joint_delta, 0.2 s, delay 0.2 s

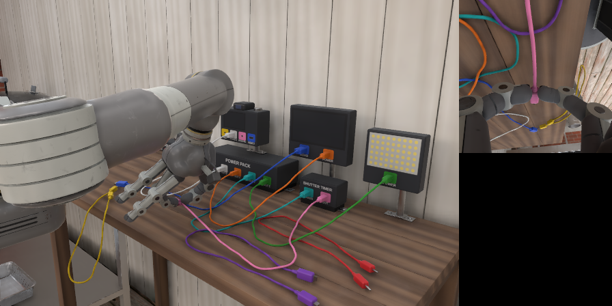R joints 100 85 97 128 -93 99 -171, 391 -131 57, -1 37 -93, -98 19 9, 6, tips 0 -17 157, 30 126 155, 0 13 160, -30 126 156. Torso joints 719. Base. Camera -116 -783 392, 70 67 -25, 69 -72 0

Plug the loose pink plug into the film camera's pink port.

R480479615460560521790494t500512493i500500500m500479487r500500500 T498 B500500500
